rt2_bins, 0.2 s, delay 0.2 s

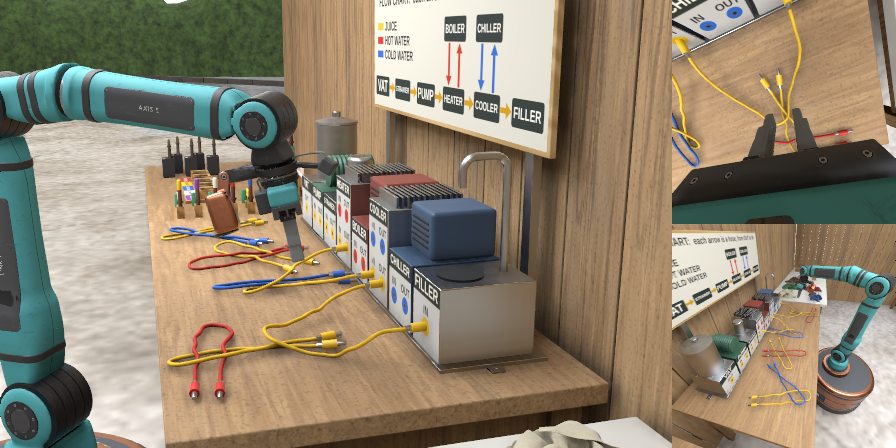R 496 -331 183, 19 -4 -98, -21 -98 0, 25. Base. Camera 166 -1517 536, 31 92 -24, 95 -32 -1

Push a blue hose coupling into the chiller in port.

0 128 128 128 128 128 128 198 132 175 128
